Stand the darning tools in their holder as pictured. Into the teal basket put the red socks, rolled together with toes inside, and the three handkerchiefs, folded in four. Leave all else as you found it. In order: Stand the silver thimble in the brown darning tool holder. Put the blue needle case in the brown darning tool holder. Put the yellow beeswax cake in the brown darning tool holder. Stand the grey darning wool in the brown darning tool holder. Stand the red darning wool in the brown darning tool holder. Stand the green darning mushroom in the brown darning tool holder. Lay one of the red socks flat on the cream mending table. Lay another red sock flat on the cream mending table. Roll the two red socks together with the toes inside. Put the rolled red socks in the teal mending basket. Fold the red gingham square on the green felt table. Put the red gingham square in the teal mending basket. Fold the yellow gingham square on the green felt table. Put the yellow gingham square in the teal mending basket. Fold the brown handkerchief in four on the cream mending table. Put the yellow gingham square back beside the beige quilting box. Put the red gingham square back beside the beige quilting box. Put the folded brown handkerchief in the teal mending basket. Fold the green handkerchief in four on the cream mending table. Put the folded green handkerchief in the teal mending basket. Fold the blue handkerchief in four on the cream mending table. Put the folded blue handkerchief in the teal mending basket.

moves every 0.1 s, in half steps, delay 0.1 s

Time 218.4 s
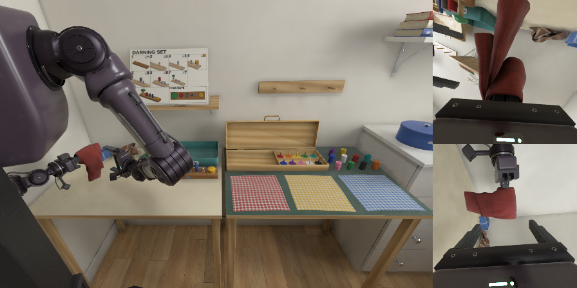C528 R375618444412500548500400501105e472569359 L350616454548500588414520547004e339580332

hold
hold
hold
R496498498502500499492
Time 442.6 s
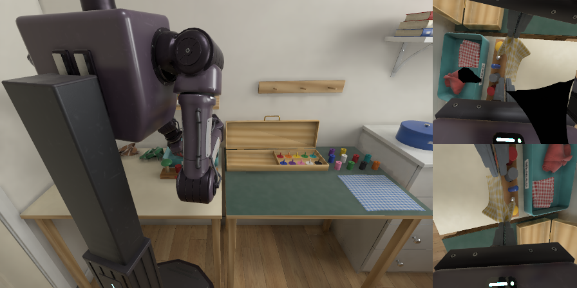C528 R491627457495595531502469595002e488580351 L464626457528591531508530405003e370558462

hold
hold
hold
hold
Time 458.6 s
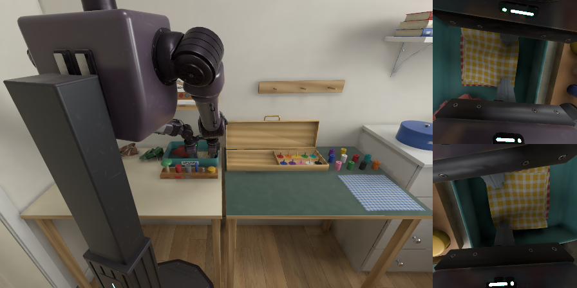C528 R491664509497598518502482598000e496568419 L469664508521596517502517401000e398572445

hold
R500482500506500499500 L497478499507498500500
R500464500513500499500 L498458501513496499500
R500456500522500501500 L497452502521496499500
R501454502527502503500 L493456504527496498500
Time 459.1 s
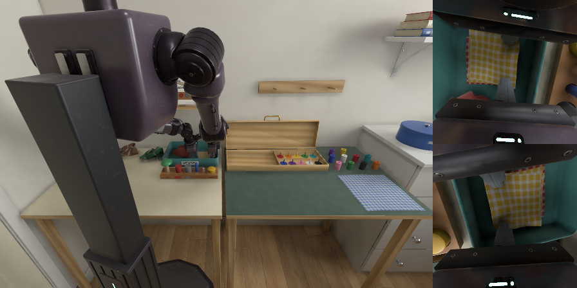C528 R491661510497597522502478597000e497572413 L469660509520595522504522402000e393574443

R503456501530502503500 L490460506528494497500
R503460501528500504500e503522447 L489462509527494495500
R503462505528502504500 L492462510527494495500
R504464507526502501500 L494466506526494496500
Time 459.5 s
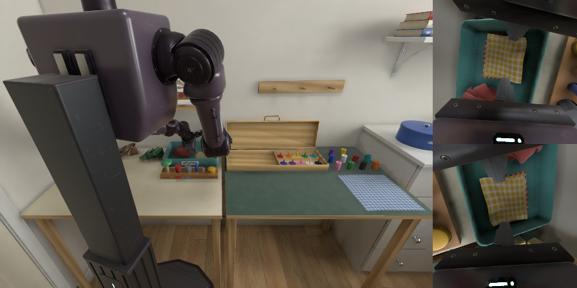C528 R492651510495591542503458591000e499578399 L467651510521588542508541409000e382575441

R502478503516500500500 L497478502515496498500
R500492500507500500500
R500498500 L500498500502500499500
hold
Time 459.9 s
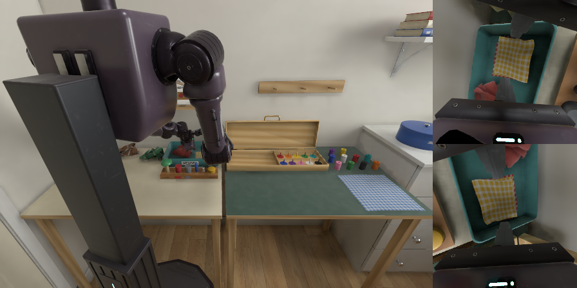C528 R492646511495584553505447585000e500580393 L466646511521583552512551415000e378575442

hold
R500470472 L498470473
R501442446499500498500 L496444446498500501500
R507440429497500499500 L491440429498500504500
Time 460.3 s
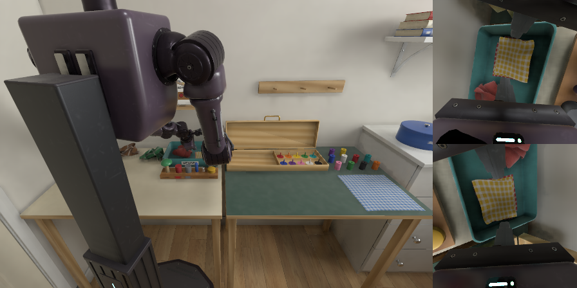C528 R492644509494584553505447585000e501581391 L466644510521582553512551415000e376575441

R513452423496500500500 L485452423497500506500
R516468425493498500500e486506445 L474468425493500509500
R516480433491496501500e481504456 L460480428491498508500
R501492451492492502500e482502473 L442492437492494507500
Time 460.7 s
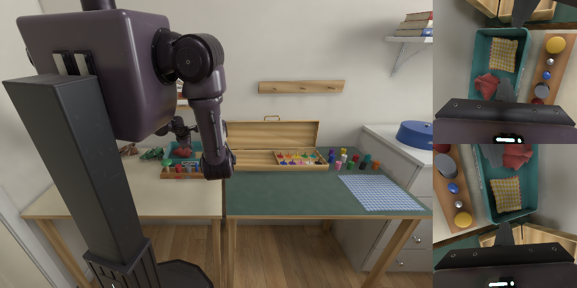C528 R495634493495586551504449586000e500583376 L463634494518585550510549413000e368575438

R487498466494490501500e484500489 L428500445494492506500
R479500473494488501500e481500495 L421502449494490506500
R478502474494488501500 L421502449494488506500
R479502473494488501500 L423502448494488506500
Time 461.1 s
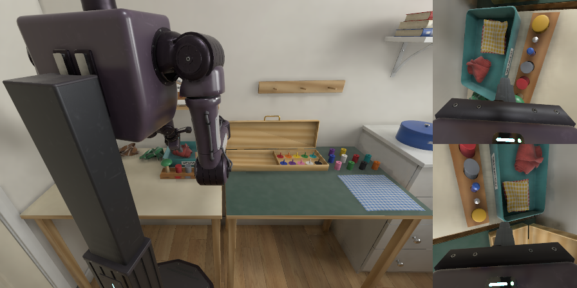C528 R493633485490588546498454589000e496583371 L448633481512588546512545412000e355572433

R481500472494488501500 L424500450494488506500
R480500474494486501500 L423500448494488506500
R481500476494488501500 L429502451494490506500
R488500484497494502500 L457502470
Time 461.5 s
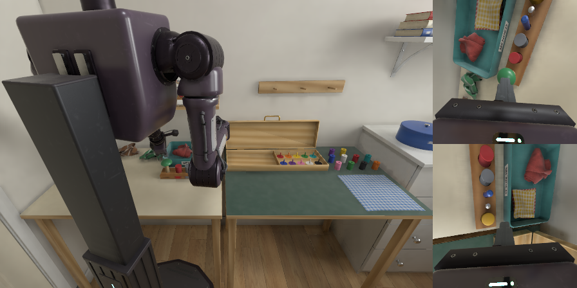C528 R489633480485590540490458590000e493583369 L431633470504590543519542411000e342566430

R496500493 L487500489
L501498497500498500500
hold
hold
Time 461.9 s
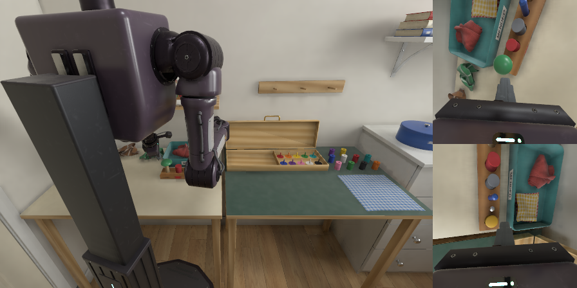C528 R487633478483591539488459591000e491583369 L426633467502591542521540411000e338563429

hold
B499497499
B494488498
B488476495
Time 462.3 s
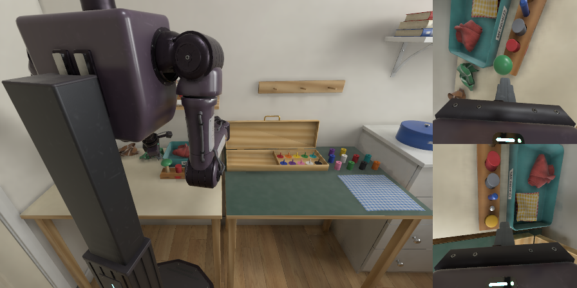C528 R487633478484591539488459591000e491583369 L426633466502591542521540411000e339563429

B483465493
B478455491
B475449489
B473446488
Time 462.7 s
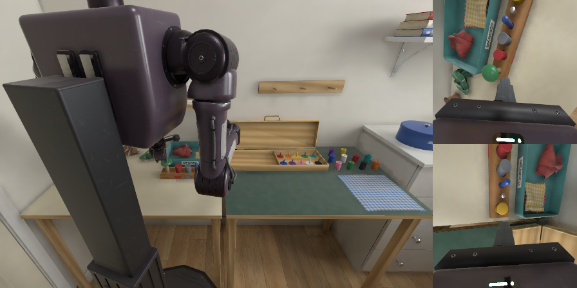C528 R501633466484591539490459591000e502583356 L439633456503591541519540410000e351563421

B474447489
L496502500 B475450490
B479457491
B483466493
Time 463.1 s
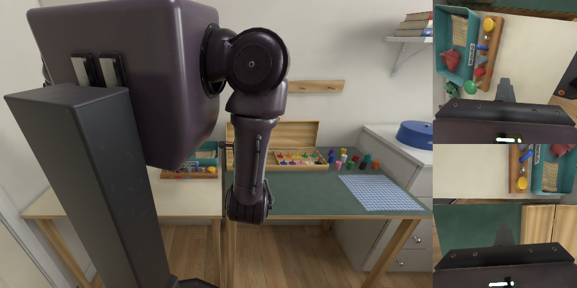C528 R523633445485591540493459591000e520583336 L461633437504591542516541410000e371563404

B489477495
B495490498
B500497500
B504495500
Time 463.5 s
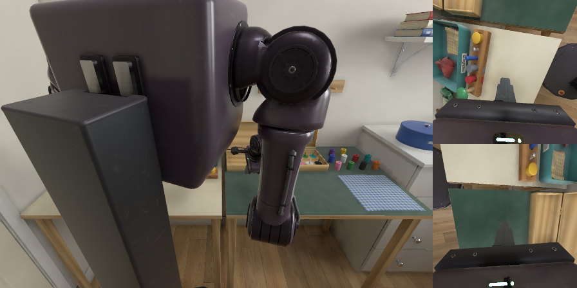C528 R533633434486590540495459591000e528583327 L471633427504591542514541410000e380563396

B507488499
B509482498
B512476497
B515470496
